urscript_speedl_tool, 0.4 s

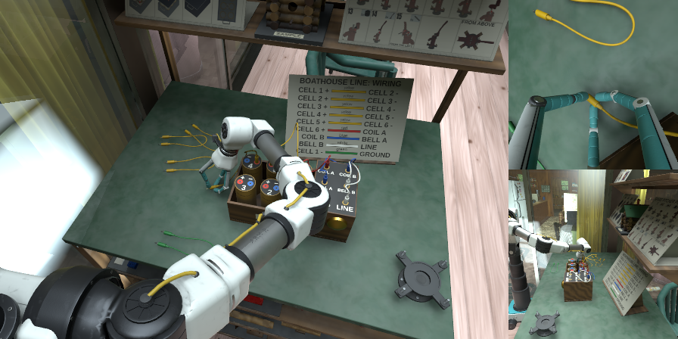R -174 977 700, -34 94 0, 94 34 0, 13, tips 0 -16 200, 10 5 201, -10 7 200. Base. Camera 992, -3 78 62, 100 3 0

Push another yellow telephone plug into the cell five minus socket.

speedl(in_tool([0.000, -0.034, -0.044, -1.06, 0.01, 0.00]), a=5)
rq_move(255)
set_thumb([0.000, 0.009, -0.005])
set_index([-0.015, -0.008, -0.007])
set_middle([0.016, -0.010, -0.006])
set_base([0.000, 0.000, 0.000])
